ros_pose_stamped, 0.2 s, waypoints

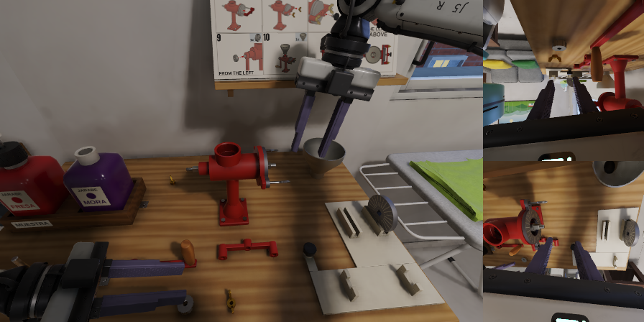R 512 -189 226, -8 16 -98, -25 -96 -13, 47. L 327 88 86, 13 -91 -40, 98 19 -11, 40. Base. Head -6 38. Camera 156 -8 479, 79 -8 -61, -10 -100 0
right_pose: {position: {x: 0.5124, y: -0.1888, z: 0.2263}, orientation: {x: -0.988, y: 0.124, z: 0.050, w: 0.074}}
right_gripper: {position: 0.0469}
left_pose: {position: {x: 0.3266, y: 0.0876, z: 0.0865}, orientation: {x: 0.509, y: 0.666, z: -0.382, w: 0.390}}
left_gripper: {position: 0.0398}
base: {forward: 0.0000, left: 0.0000, turn_left: 0.000}
head: {pan: -0.099, tilt: 0.660}

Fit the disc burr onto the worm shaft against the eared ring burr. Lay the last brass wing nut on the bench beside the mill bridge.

right_pose: {position: {x: 0.5007, y: -0.2220, z: 0.2150}, orientation: {x: -0.969, y: 0.202, z: 0.088, w: 0.115}}
right_gripper: {position: 0.0869}
left_pose: {position: {x: 0.3560, y: 0.1040, z: 0.1001}, orientation: {x: 0.441, y: 0.731, z: -0.352, w: 0.383}}
base: {forward: 0.0000, left: -0.0001, turn_left: 0.000}
head: {pan: -0.099, tilt: 0.662}
